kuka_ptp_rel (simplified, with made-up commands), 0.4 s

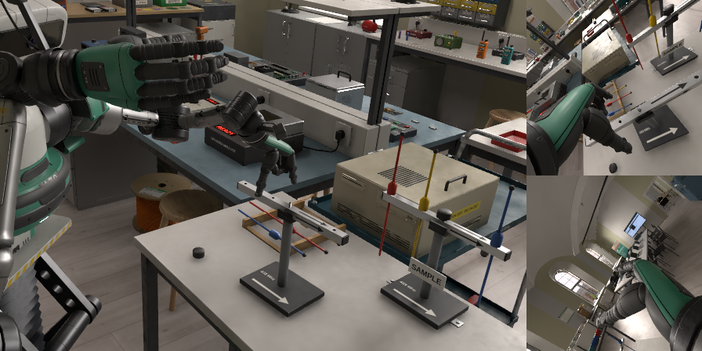R joints 62 39 -7 137 25 -85 123, 441 -199 682, 76 63 15, 62 -77 10, 96, tips 15 -12 123, 21 106 124, 4 106 125, -13 107 122, -28 104 102. L joints 56 53 -41 114 36 -113 87, 495 305 271, 6 -4 -100, -59 -81 0, 70, tips 15 12 123, 15 -102 125, 6 -44 75, -10 -40 66, -21 -39 59. Torso joints 330. Base. Camera 631 -828 822, -14 90 -42, 98 18 7

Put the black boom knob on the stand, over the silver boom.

R: PTP_REL {A1 -0.18, A2 0.04, A3 0.11, A4 0.11, A5 0.01, A6 0.03, A7 0.01}
L: PTP_REL {A1 5.49, A2 2.45, A3 -2.46, A4 1.59, A5 6.22, A6 -0.93, A7 -0.20}
L: GRIP(48.9)
L: SET_thumb({thumb_x 0.0, thumb_y -17.3, thumb_z 1.0})
L: SET_index({index_x -0.7, index_y 13.5, index_z 1.8})
